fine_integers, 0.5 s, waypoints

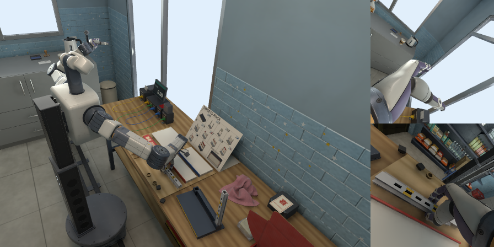R 387 -375 22, 0 0 -100, -99 14 0, 29, tips 15 23 124, 25 66 125, 6 67 125, -9 40 59, -21 40 53. L 449 492 612, 99 10 -12, 11 -99 2, 96, tips 15 12 123, 21 -106 124, 4 -106 125, -13 -107 122, -28 -104 102. Base. Camera -315 -1251 1176, 57 60 -57, 75 -66 6
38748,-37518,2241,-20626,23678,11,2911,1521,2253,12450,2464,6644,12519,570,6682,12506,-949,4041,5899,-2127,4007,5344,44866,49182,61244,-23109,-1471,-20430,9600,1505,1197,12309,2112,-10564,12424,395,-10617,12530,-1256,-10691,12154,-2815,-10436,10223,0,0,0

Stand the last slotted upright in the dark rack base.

38507,-39196,8938,-21025,23125,-1237,1437,1930,6480,10646,2130,4592,11726,537,4706,11575,-1047,4209,5569,-2135,4139,5174,44884,49135,61256,-23106,-1458,-20430,9600,1503,1195,12310,2112,-10563,12425,395,-10616,12531,-1257,-10692,12153,-2815,-10436,10223,-1,-9,1
